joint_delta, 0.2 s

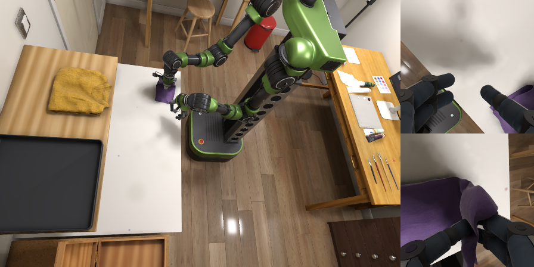R joints -32 24 89 11 -105 128, 524 19 880, 0 -44 -90, -5 -90 44, 0, tips 0 -3 140, 12 7 145, -12 6 144. L joints 11 -7 130 32 -86 133, 470 233 905, 18 1 -98, 73 -67 13, 31, tips 0 25 146, 12 -23 147, -12 -23 146. Torso joints 593. Base. Camera 644 854 2041, -24 -40 -89, -97 3 25

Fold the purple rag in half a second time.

R471521451461512512500t500516490i500481490m500484491 L500500500500500500501t500500500i500500500m500500500 B500500500
